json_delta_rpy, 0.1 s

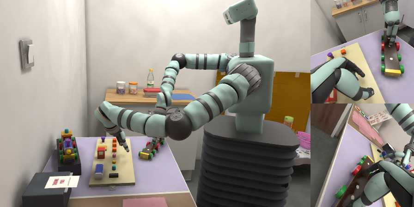R 391 112 38, 0 0 -100, 12 99 0, 57, tips 13 -11 103, 13 82 105, 6 36 62. L 480 290 55, -49 1 -87, -50 82 29, 19, tips 13 -17 104, 13 -62 106, 6 -36 62. Base. Camera 145 1145 517, 24 -93 -27, -96 -26 5

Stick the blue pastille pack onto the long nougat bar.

{"right": {"grip": 0.66}, "left": {"position": {"x": 2.1, "y": 7.4, "z": 1.1}, "rotation": {"roll": 1.7, "pitch": -1.5, "yaw": 3.5}}}
